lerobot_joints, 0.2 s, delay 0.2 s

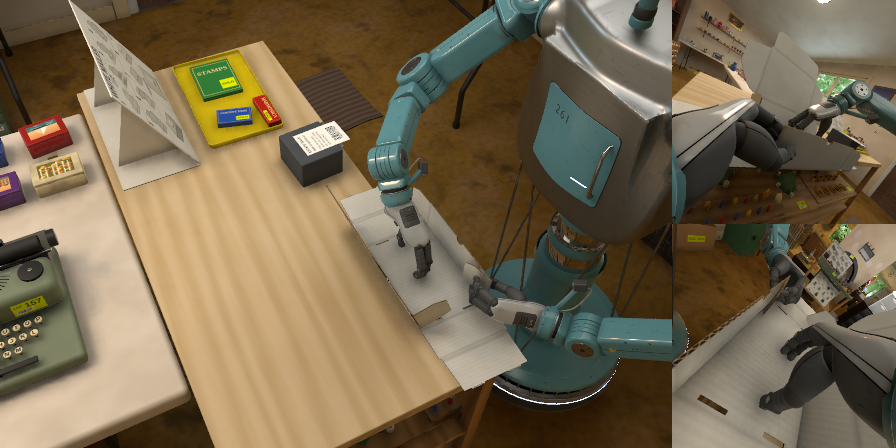R joints 49 25 -56 88 70 -65 -43, 462 -45 777, 0 1 -100, 6 100 1, 71, tips 14 3 124, 22 89 125, 4 88 125. L joints 22 50 -68 97 36 30 72, 381 88 801, 2 -98 -21, -97 3 -23, 2, tips 16 -39 121, 21 -57 123, 4 -55 122. Torso joints 277. Base. Camera 994 656 1899, -29 -58 -76, -89 45 -1
{"right_j1.pos": 48.9, "right_j2.pos": 24.9, "right_j3.pos": -56.2, "right_j4.pos": 88.5, "right_j5.pos": 70.3, "right_j6.pos": -65.4, "right_j7.pos": -43.0, "right_grip.pos": 74, "right_thumb_x.pos": 14.2, "right_thumb_y.pos": 3.0, "right_thumb_z.pos": 124.1, "right_index_x.pos": 21.6, "right_index_y.pos": 89.2, "right_index_z.pos": 125.3, "right_middle_x.pos": 4.2, "right_middle_y.pos": 88.1, "right_middle_z.pos": 124.8, "left_j1.pos": 22.0, "left_j2.pos": 50.2, "left_j3.pos": -68.1, "left_j4.pos": 97.0, "left_j5.pos": 36.0, "left_j6.pos": 30.1, "left_j7.pos": 71.6, "left_grip.pos": 2, "left_thumb_x.pos": 15.6, "left_thumb_y.pos": -39.4, "left_thumb_z.pos": 121.3, "left_index_x.pos": 20.8, "left_index_y.pos": -57.2, "left_index_z.pos": 123.3, "left_middle_x.pos": 4.0, "left_middle_y.pos": -54.7, "left_middle_z.pos": 122.1, "t1.pos": 277.5, "forward.pos": 0.0, "left.pos": 0.0, "turn_left.pos": 0.0}

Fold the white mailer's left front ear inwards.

{"right_j1.pos": 48.6, "right_j2.pos": 24.7, "right_j3.pos": -56.6, "right_j4.pos": 87.7, "right_j5.pos": 70.2, "right_j6.pos": -65.3, "right_j7.pos": -43.5, "right_grip.pos": 74, "right_thumb_x.pos": 15.4, "right_thumb_y.pos": 4.7, "right_thumb_z.pos": 124.3, "right_index_x.pos": 20.6, "right_index_y.pos": 89.2, "right_index_z.pos": 125.3, "right_middle_x.pos": 4.5, "right_middle_y.pos": 91.9, "right_middle_z.pos": 127.1, "left_j1.pos": 21.9, "left_j2.pos": 49.5, "left_j3.pos": -68.0, "left_j4.pos": 97.0, "left_j5.pos": 36.0, "left_j6.pos": 29.7, "left_j7.pos": 71.2, "left_grip.pos": 4, "left_thumb_x.pos": 15.6, "left_thumb_y.pos": -36.8, "left_thumb_z.pos": 122.7, "left_index_x.pos": 20.7, "left_index_y.pos": -56.5, "left_index_z.pos": 123.6, "left_middle_x.pos": 4.1, "left_middle_y.pos": -58.1, "left_middle_z.pos": 123.5, "t1.pos": 277.1, "forward.pos": 0.1, "left.pos": -0.1, "turn_left.pos": 0.0}
